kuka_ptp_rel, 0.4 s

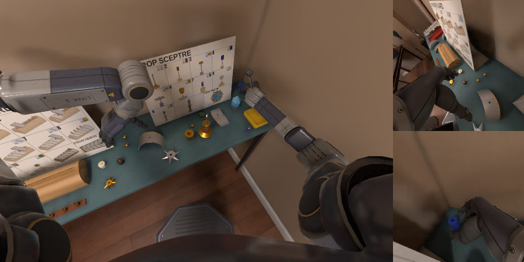R joints 45 50 -77 59 -1 -37 126, 717 -335 834, 69 33 -64, 42 -91 -1, 27, tips 15 17 124, 15 76 125, 6 43 74, -10 40 66, -21 39 59. L joints 31 100 -99 105 -91 110 -6, 410 190 973, 11 -7 -99, 17 -98 9, 96, tips 15 12 123, 21 -106 124, 4 -106 125, -13 -107 122, -28 -104 102. Torso joints 573. Base. Camera 103 -9 1420, 53 -7 -85, -12 -99 0

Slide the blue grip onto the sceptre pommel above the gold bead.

R: PTP_REL {A1 -3.64, A2 0.36, A3 1.49, A4 -5.19, A5 -1.16, A6 2.35, A7 1.65}
R: GRIP(29.0)
R: SET_ring({ring_x 0.0, ring_y -0.1, ring_z -1.2})
